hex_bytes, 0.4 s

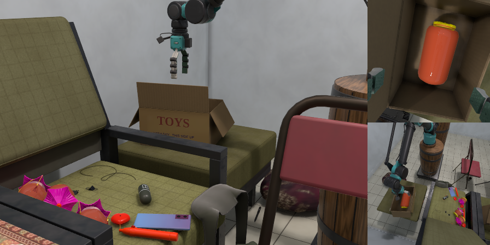R -18 294 1626, -1 100 0, 33 0 94, 116. Camera 580, 0 29 96, 100 1 0

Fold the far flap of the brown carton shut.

8045707EB8007E8802000
